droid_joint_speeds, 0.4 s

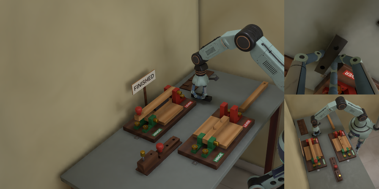R joints 41 34 87 9 51 -106, 403 -363 34, 0 0 -100, 50 87 0, 20, tips 0 -28 146, 5 12 140, -6 12 141. Torso joints 181. Base. Camera 517 1391 1150, 11 -85 -52, -99 -7 -9

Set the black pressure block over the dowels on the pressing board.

[-0.06, -0.43, 0.15, -0.04, 0.25, -0.12, 0.96, 0.000, -0.003, 0.004, -0.018, 0.005, -0.013, 0.018, 0.005, -0.013, 0.000, 0.000, 0.000, 0.000]
